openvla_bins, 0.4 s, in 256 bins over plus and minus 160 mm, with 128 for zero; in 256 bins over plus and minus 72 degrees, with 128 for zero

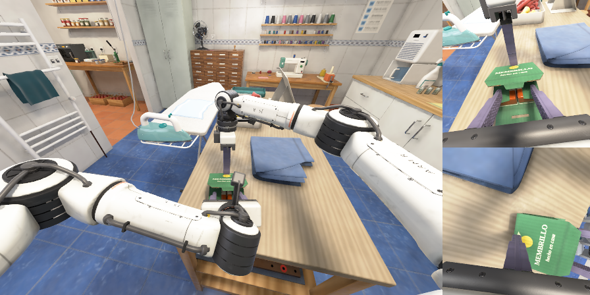R 21 89 568, 1 90 43, 1 43 -90, 0. L 20 158 477, -1 7 100, 100 -1 1, 71. Base. Camera 1314, 0 -80 -60

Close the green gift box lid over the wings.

128 135 114 128 128 128 0 128 128 128 128 128 128 142 128 128 128
